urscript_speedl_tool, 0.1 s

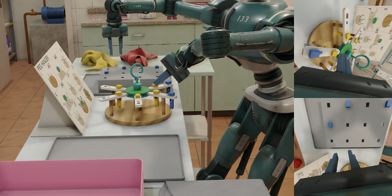R -154 506 2149, 0 100 1, 98 -1 21, 32. L 23 548 1806, -73 65 22, -62 -76 19, 0. Base. Camera 697, -1 32 95, 100 3 0

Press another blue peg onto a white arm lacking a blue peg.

speedl(in_tool([0.234, -0.109, 0.097, 0.02, 0.02, 0.46]), a=5) # right
rq_move(181) # right
speedl(in_tool([0.000, 0.000, 0.000, 0.00, 0.00, 0.00]), a=5) # left
rq_move(255) # left
set_base([0.000, 0.000, 0.00])
